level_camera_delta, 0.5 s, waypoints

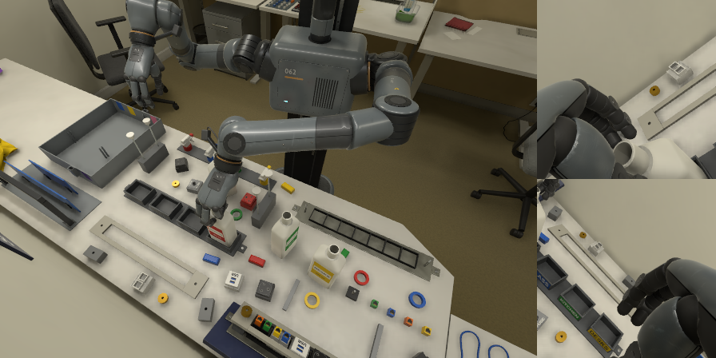R -340 472 667, 0 100 0, -27 0 -96, 45, tips 17 16 124, 26 77 125, 6 77 125, -13 40 67. L -141 601 357, -2 100 1, 47 0 88, 39, tips 17 -18 124, 26 -73 125, 6 -74 124, -13 -42 62. Base. Camera 794, 0 79 61, 100 0 0

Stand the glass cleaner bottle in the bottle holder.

R500500500500500500486t500504500i500497500m500499500r500500500 L500500500500500500499t499499500i500500500m500499500r500502505 B500500500
